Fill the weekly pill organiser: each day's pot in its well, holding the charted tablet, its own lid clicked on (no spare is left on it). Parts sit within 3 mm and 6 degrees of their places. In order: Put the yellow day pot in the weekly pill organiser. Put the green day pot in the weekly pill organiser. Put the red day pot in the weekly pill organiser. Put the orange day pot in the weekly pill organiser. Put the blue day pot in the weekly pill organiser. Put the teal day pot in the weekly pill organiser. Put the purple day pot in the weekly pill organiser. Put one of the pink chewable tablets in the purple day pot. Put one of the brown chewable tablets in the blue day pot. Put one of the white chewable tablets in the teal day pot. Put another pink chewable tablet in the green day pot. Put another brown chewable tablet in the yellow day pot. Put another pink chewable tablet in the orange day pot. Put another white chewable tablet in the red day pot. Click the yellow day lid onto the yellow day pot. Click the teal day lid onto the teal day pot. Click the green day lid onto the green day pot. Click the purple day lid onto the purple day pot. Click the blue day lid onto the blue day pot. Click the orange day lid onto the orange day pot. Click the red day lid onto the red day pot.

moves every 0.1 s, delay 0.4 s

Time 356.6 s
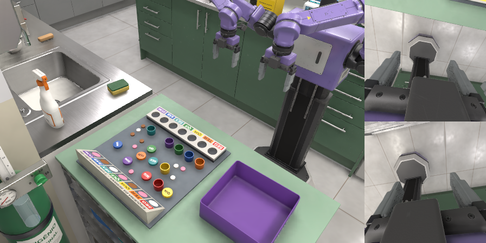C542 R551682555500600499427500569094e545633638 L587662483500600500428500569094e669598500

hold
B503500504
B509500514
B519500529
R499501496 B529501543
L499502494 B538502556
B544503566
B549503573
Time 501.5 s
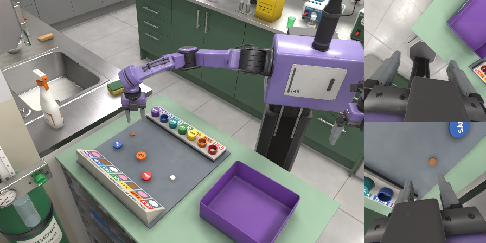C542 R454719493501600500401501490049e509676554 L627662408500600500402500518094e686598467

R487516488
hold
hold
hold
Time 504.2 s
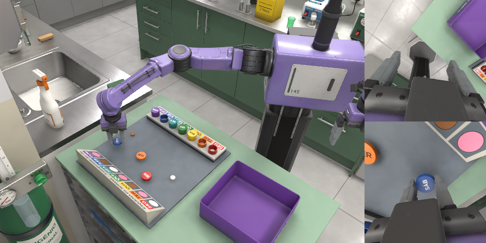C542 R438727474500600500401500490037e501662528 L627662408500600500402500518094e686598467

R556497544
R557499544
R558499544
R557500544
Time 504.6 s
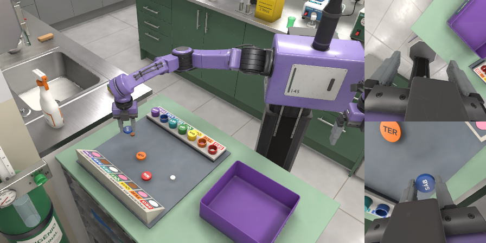C542 R450719483500600500401500490037e504672544 L627662408500600500402500518094e686598467

R553500541
R548501536
R538502528e532507529
R528504520
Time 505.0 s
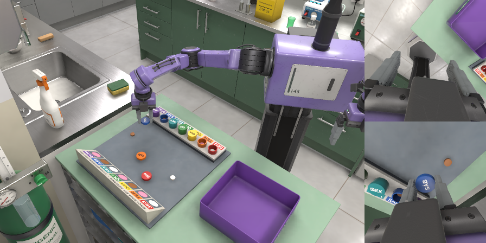C542 R467719496499600500401499490037e514681561 L627662408500600500402500518094e686598467

R517503511
hold
hold
R501501501
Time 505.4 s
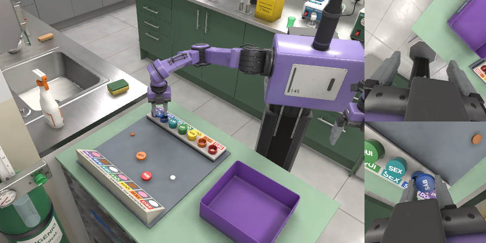C542 R481719507499600500401499490037e526683574 L627662408500600500402500518094e686598467

hold
hold
R501504500
R500509500
R500512500
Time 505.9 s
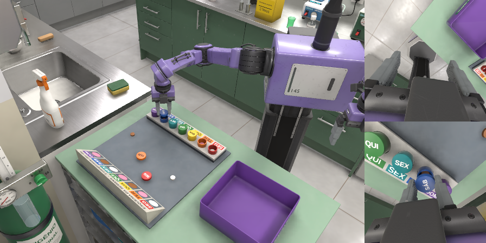C542 R484720509500600500401500490037e529684576 L627662408500600500402500518094e686598467

R500512501
R500511501
R500511501
R500510500
R500510500
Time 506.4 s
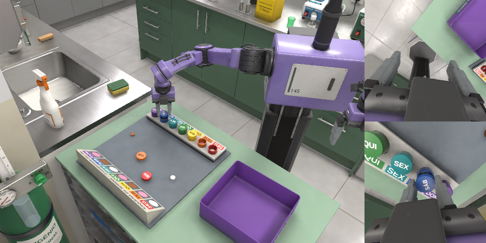C542 R484722509500600500401500490037e530686576 L627662408500600500402500518094e686598467

R501511500
R500513500
hold
R500512500500500499500
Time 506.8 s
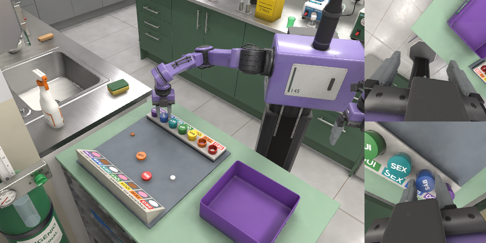C542 R484725509500600500401500490037e531687576 L627662408500600500402500518094e686598467

hold
hold
hold
R500506500
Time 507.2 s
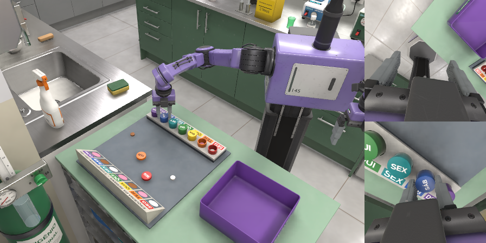C542 R484725509499600500401499490037e531688576 L628662408500600500402500518094e686598467

R500502500500500498517
R500501500
hold
hold
R501495500
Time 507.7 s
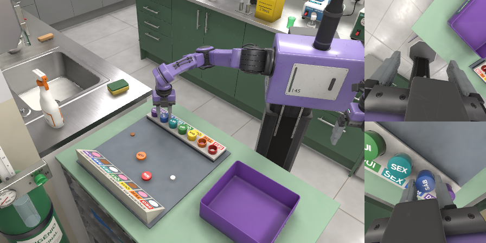C542 R484725509499600500401499490037e531688576 L628662408500600500402500518094e686598467

R501488500
R499482497
R492483482
R485489465500500500495
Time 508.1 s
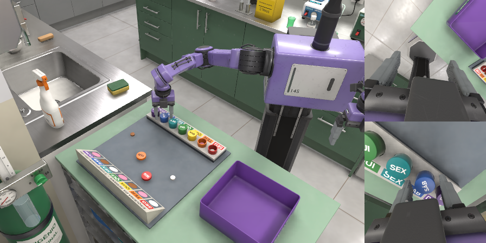C542 R484726509500600500401500490054e531688576 L627662408500600500402500518094e686598467

R479495448
R475499438e454485453
R472500433e455484447
R471501431500501501500e458480443
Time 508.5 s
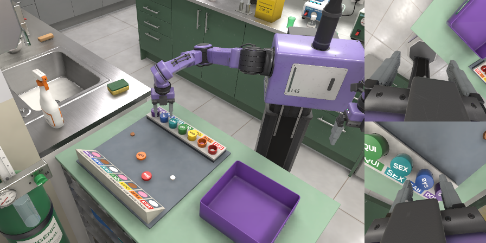C542 R483721507500600500401500490054e529685576 L627662408500600500402500518094e686598467

R471501431e462476439
R472502431
R474505435
R476509442
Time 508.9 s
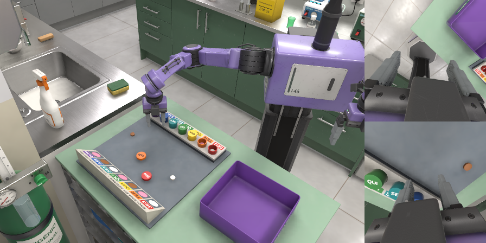C542 R476721489501600500401501490049e516680564 L627662408500600500402500518094e686598467

R481514456
R487517471
R492514485
hold
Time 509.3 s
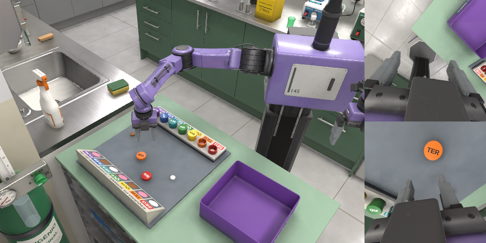C542 R467722468501600501400501491049e505671545 L627662408500600500402500518094e686598467

hold
R500501499
hold
hold
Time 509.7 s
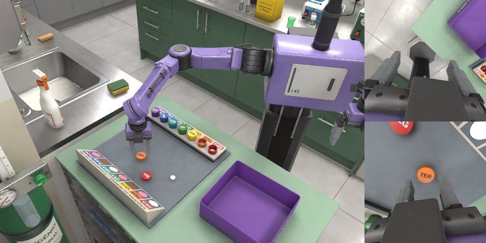C542 R463726459500600501400500491049e502665533 L627662408500600500402500518094e686598467

hold
hold
R500508500
R500517500
R500522500
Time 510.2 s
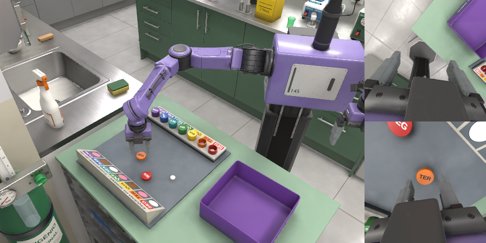C542 R463727458500600500400500491049e502664533 L627662408500600500402500518094e686598467

R500521500
R500514500
hold
hold
R500501500500500500480
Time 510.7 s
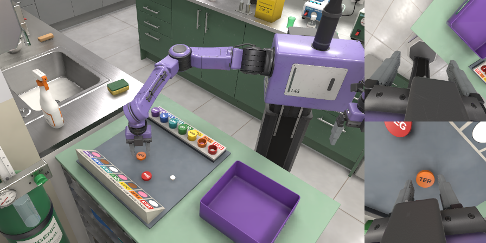C542 R463730458500600500400500491049e501664532 L627662408500600500402500518094e686598467

hold
R500500500
hold
R500498500
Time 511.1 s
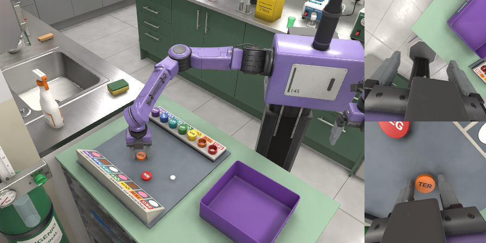C542 R463734458500600500400500491049e501664532 L627662408500600500402500518094e686598467

R500488500
R502475500
R511461502
R524454505
R542462509
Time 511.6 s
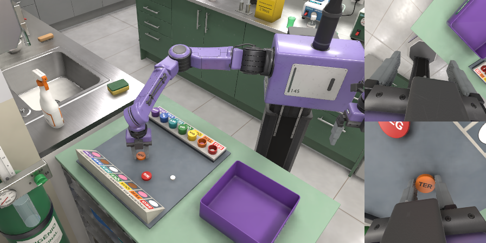C542 R463734458500600500400500491037e501664531 L627662408500600500402500518094e686598467

R556476513
R566489515
R571496516
R573499516
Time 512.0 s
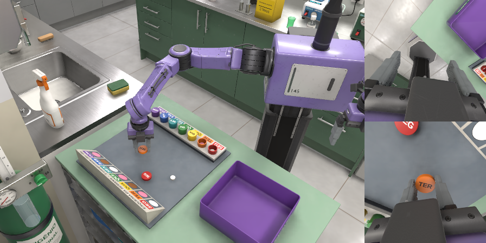C542 R467723459500600500400500491037e502665534 L627662408500600500402500518094e686598467

R575500517
R575500517
R574500517
R569500516
